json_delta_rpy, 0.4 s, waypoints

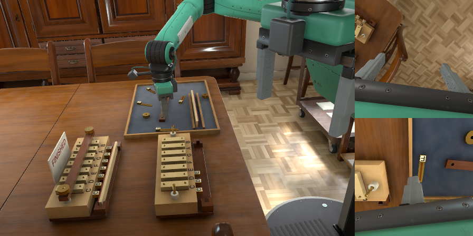R 600 -198 88, 0 0 -100, 5 -100 0, 0. L 483 400 388, 0 0 -100, -33 94 0, 110. Base. Camera 685 733 576, -12 -87 -48, -98 17 -6

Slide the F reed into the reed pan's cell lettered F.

{"right": {"position": {"x": 6.7, "y": -6.6, "z": -6.2}, "rotation": {"roll": 0.0, "pitch": 0.1, "yaw": -3.3}, "grip": 0.21}, "left": {"position": {"x": -0.2, "y": -0.3, "z": 0.2}}, "base": {"forward": 0.1, "left": -0.2, "turn_left": 0.0}}
